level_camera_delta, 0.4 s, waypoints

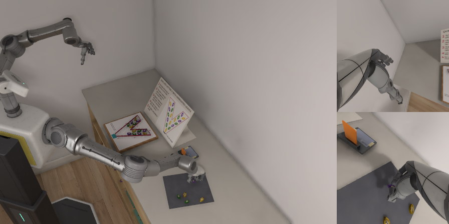R 165 1507 1036, -17 98 -10, 83 20 52, 1, tips 18 38 123, 19 63 124, 7 47 74, -10 44 66. L -490 1054 1630, 0 100 0, -29 0 -96, 104, tips 9 10 133, 25 -112 135, 6 -113 135, -11 -113 131. Base. Camera 1547, 1 68 73, 100 -1 0

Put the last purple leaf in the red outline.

R395476604510446497499t500503499i500497499m500500501r500500500 L500500500500500500500 B500500500
